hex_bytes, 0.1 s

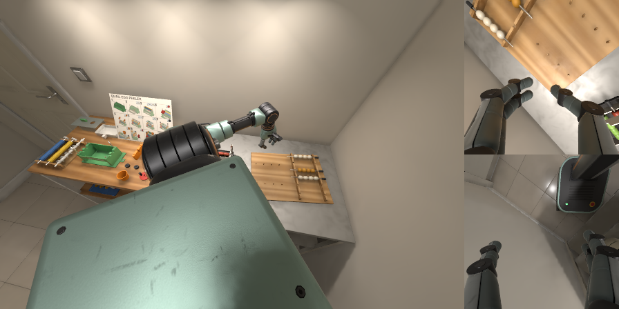R 271 684 -258, 2 99 -12, -47 12 88, 126, tips 0 -75 146, 12 74 147, -12 74 147. L 198 640 561, 21 97 11, -79 23 -57, 27, tips 0 23 146, 12 -22 147, -12 -22 147. Base. Head 66 52. Camera 1659, 0 79 61, 100 0 0

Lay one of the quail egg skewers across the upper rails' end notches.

8008008008008008000008008008008008008008008008008A376280883C7AD72AC82800800800800800800800800800800800800800800
